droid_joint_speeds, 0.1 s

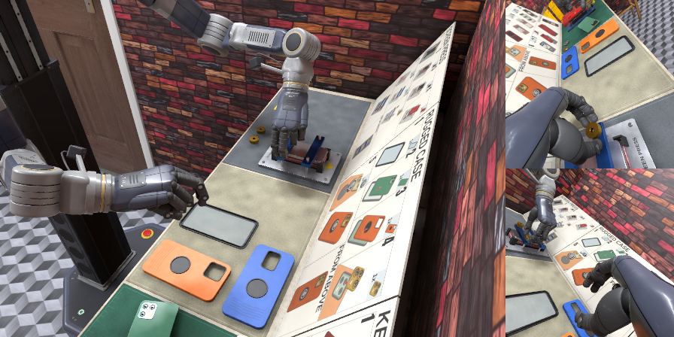R joints 55 -6 -33 117 57 -77 -61, 436 -139 143, 39 35 -85, 63 57 53, 37, tips 15 20 125, 24 73 125, 6 73 125, -10 40 66, -21 39 59. L joints 48 48 -67 77 77 -81 -63, 495 172 68, -1 0 -100, -17 99 0, 24, tips 14 -27 125, 24 -66 125, 6 -66 125, -10 -43 56, -22 -42 51. Torso joints 608. Base. Camera 755 -508 635, -34 67 -66, 90 42 -3

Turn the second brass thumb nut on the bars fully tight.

[0.00, 0.00, 0.00, 0.00, 0.00, 0.00, 0.01, 0.61, 0.000, 0.000, 0.000, 0.000, 0.000, 0.000, 0.000, 0.000, 0.000, 0.000, 0.000, 0.000, 0.000, 0.000, 0.000, 0.46, -0.58, -0.16, 0.87, -1.36, 0.47, 2.02, 0.64, 0.000, 0.000, 0.000, 0.000, 0.000, 0.000, 0.000, -0.016, 0.001, 0.001, 0.006, 0.022, -0.002, 0.005, 0.015, -0.002, 0.000, 0.000, 0.00]
